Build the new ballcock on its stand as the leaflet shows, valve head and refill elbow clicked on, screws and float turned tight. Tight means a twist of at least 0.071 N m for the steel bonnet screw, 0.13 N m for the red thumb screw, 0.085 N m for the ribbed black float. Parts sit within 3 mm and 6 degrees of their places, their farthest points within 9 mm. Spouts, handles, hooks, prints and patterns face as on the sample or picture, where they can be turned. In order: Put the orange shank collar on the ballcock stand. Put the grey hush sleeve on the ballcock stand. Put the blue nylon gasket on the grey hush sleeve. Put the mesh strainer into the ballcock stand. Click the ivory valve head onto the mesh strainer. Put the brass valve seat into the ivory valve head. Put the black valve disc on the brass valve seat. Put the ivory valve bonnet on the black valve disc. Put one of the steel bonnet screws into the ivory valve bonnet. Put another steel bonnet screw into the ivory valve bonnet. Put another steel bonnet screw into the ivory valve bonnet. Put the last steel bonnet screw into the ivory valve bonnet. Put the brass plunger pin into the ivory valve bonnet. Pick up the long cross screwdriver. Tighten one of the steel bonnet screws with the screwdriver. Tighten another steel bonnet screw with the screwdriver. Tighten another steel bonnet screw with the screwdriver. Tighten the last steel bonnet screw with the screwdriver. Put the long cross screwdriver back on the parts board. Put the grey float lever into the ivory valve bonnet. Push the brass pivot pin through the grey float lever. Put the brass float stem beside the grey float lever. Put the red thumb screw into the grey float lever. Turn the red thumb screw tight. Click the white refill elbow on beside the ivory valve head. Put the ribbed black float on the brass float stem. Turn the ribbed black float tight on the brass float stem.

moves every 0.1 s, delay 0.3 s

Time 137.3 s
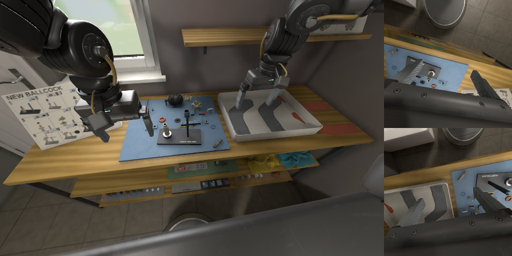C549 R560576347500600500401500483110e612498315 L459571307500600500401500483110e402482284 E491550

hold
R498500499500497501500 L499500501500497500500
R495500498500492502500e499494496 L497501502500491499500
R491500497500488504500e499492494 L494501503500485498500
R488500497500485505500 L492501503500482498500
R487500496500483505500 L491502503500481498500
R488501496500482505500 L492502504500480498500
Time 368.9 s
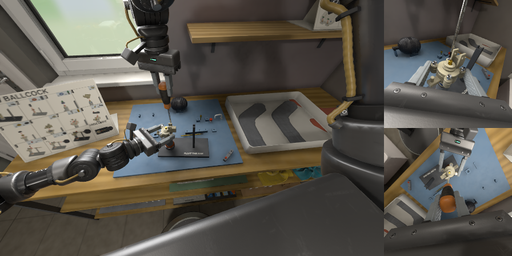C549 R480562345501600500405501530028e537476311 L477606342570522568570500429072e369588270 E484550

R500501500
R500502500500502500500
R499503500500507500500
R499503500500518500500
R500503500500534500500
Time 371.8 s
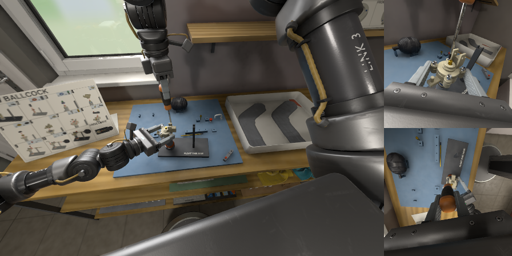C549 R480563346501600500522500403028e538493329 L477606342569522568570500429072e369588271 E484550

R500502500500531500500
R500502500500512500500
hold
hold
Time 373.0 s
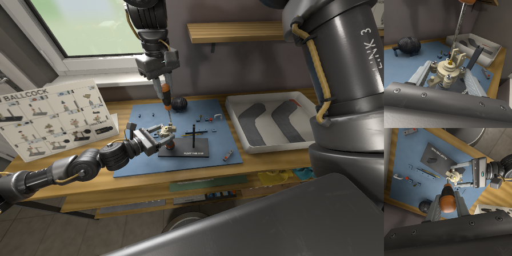C549 R480563346501600500431501428028e539490327 L477606342569522568570500429072e369588271 E484550

R499504500500525500500e500491492
R499504500500520500500e500494495
hold
hold
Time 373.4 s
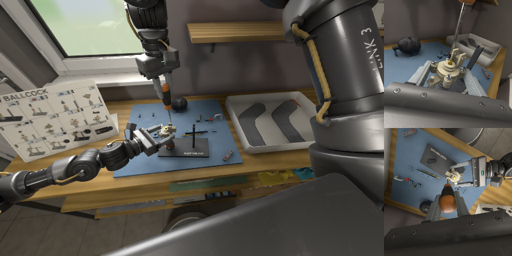C549 R480563346501600500425500433028e539489326 L477606342569522568570500429072e369588271 E484550

hold
R500504500500497500500
R500503500500494500500
R500497501499494500500e499495495
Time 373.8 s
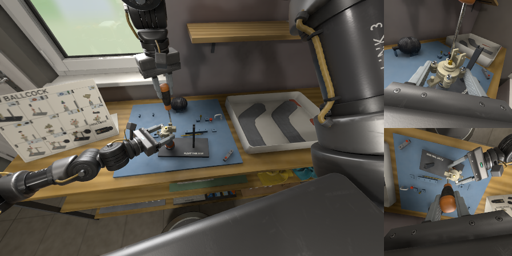C549 R480563346501600500415501448028e539487324 L477606342570522568570500429072e369588271 E484550

R500492501499493500500
R500492500500476500500
R500496500500456500500e498489488
R500499500499445500500e498488487
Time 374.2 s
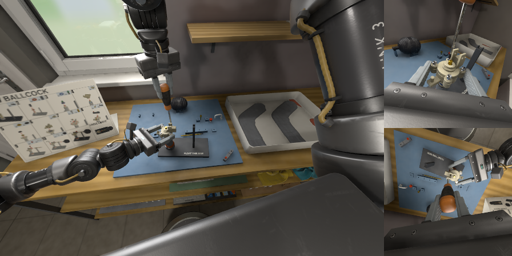C549 R480563345501600500418501443028e539487323 L477606342570522568570500429072e369588271 E484550

R499499500499443500500
R500500500500442500500
R500500500500442500500
R500500501500443500500e498490486
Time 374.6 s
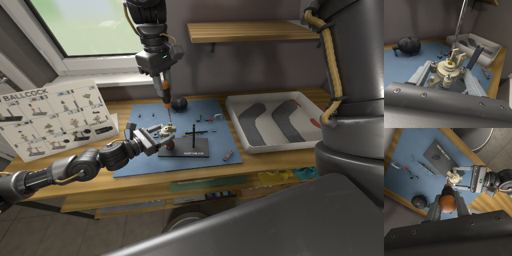C549 R480561345501600500457500410028e538482319 L477606342570522568570500429072e369588271 E484550

R500499501500443500500
R500499500500442500500
R500499500499442500500e499496495
R500500500499442500500
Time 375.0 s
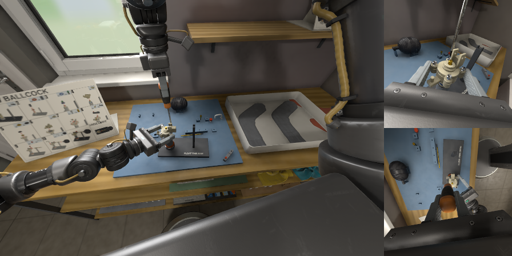C549 R480561346501600500537500407028e537479314 L477606342570522568570500429072e369588270 E484550

R499501500499442500500e501500500
R499500500500442500500e501501502
R500500500500442500500e502501503
R500500500500442500500e501500501
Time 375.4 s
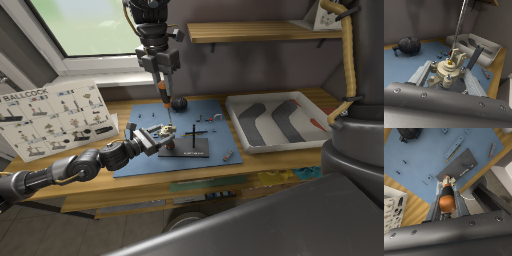C549 R480561346501600500593499464028e537476311 L477606342570522568570500429072e369588270 E484550

R500500500499443500500e501500500
R500500500499443500500e500501501
R500499500499443500500
R500500500500442500500e500499499
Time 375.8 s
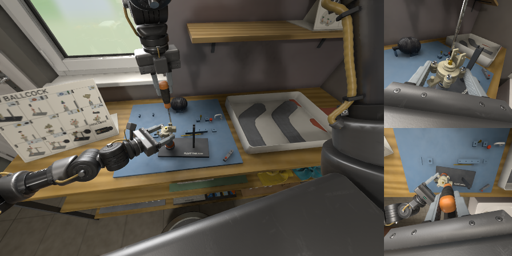C549 R480561345501600501589499545028e537477311 L477606342570522568570500429072e369588270 E484550

R500499500500441500500e500500501
R500500500499442500500e500501502
R500500500499442500500e499500500
R500500500499443500500e499500500
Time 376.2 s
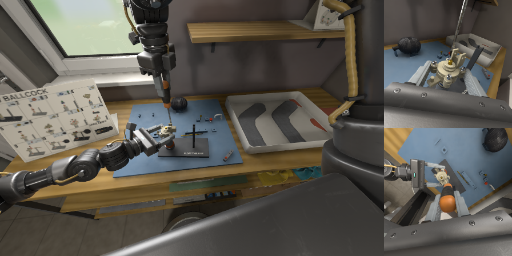C549 R480561345500600501519499598028e537476311 L477606342570522568570500429072e369588271 E484550

R500500500500443500500e499501500
R499500500500442500500e499501501
R498500500499446500500
R488500500499464500500
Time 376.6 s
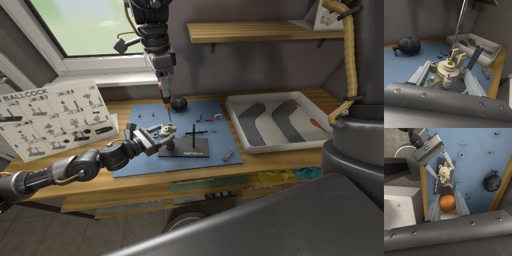C549 R480561345500600500450500586028e537476311 L477606342570522568570500429072e369588270 E484550

R478501500
R474502500
R478502500
R487500500
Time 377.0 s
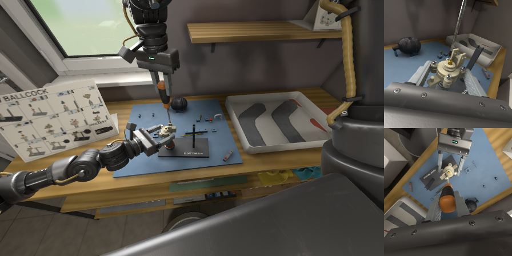C549 R477561345500600499405501531028e532477310 L476606342570522568570500429072e368588270 E484550

hold
hold
hold
hold
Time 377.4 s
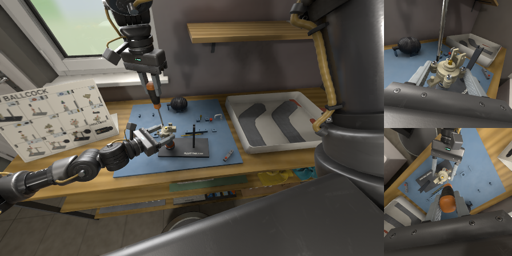C549 R470561345502600499405502531028e526479308 L477606342569522568570500429072e369589270 E484550

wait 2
R497499501
R495499501
R494500501500503502500
R495502501501508503500
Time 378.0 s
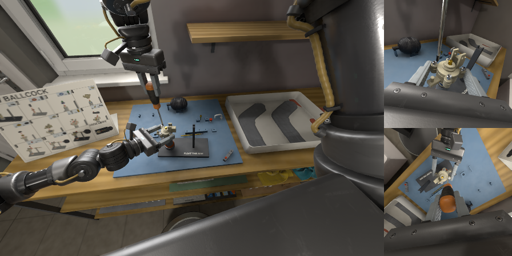C549 R470561345503600499405503531028e526479308 L477606342569522569570500429072e368589270 E484550

R496504501501520504500
R497503502502537504500
R497501502502549504500
R497500502502553504500
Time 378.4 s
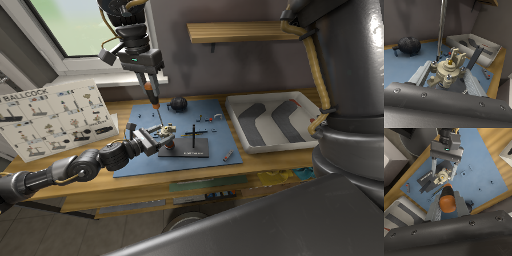C549 R469562345504600499407504536028e524480308 L477606342569522569570500429072e369589270 E484550

R497501502502554504500
R497501503502555503500
R498501503502554502500
R498501503503554502500
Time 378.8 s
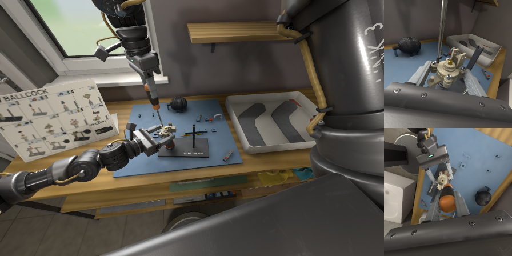C549 R469562345503600499444503583028e525483312 L477606342569522569570499429072e369589270 E484550

R499502502503554502500
R499502503503555502500
R500501503502554501500
R500502503502554501500
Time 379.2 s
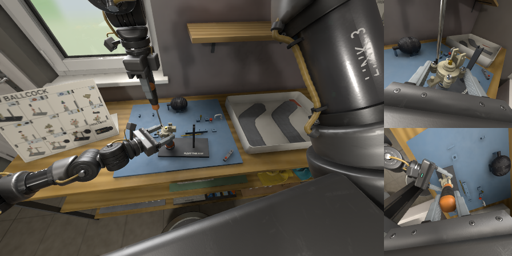C549 R468562345502600499516501599028e526487317 L477606342569522569570499429072e369589270 E484550

R500502502502555501500
R500502501502554500500
R500501502501554500500
R500502501501554500500
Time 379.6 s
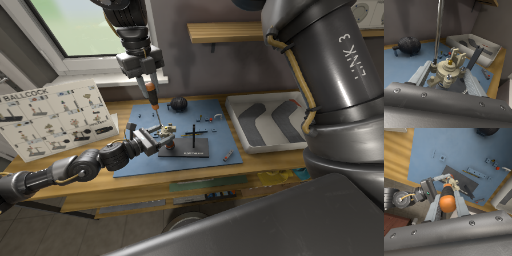C549 R468562345501600500580499560028e526491321 L477606342569522569570499429072e369589270 E484550

R500502501501555501500
R500502500500555501500
R500502500500553501500
R499502500500553501500
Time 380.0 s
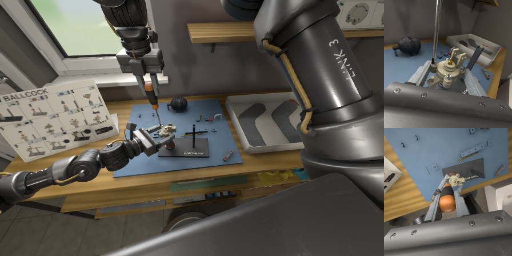C549 R468562346501600501599499488028e525494323 L477606342569522569570499429072e369589270 E484550

R499502499500554501500
R499502499499555501500
R499502499499554502500
R498502499499553502500
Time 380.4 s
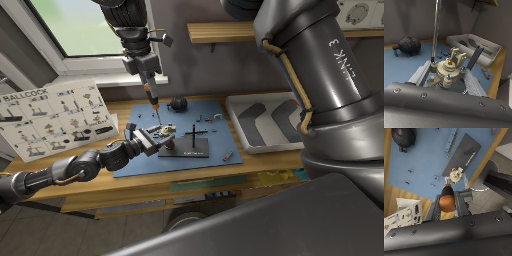C549 R468562346502600502563500422028e525494323 L477606342569522569570499429072e369589270 E484550

R498502499499553502500
R498501499499546502500
R498501499499526502500
hold
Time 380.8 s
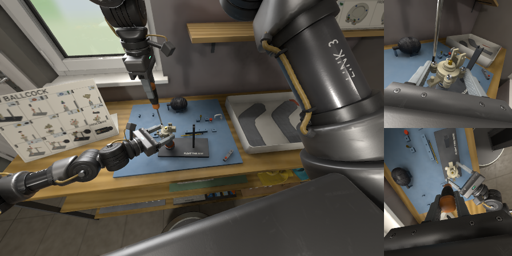C549 R469562346503600502492502400028e524494323 L476606342569522569570499429072e368589270 E484550

hold
R498497500499500501500
R498495500498497502500
R497494499498477503500e507484490
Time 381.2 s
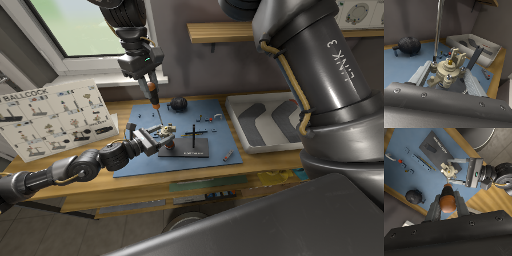C549 R469562346504600501451503413028e524493322 L477606342569522569570499429072e369589270 E484550

R498497499498456502500e508480486
R502498500499445500500
R501499500500443500500
R500500501500443500500
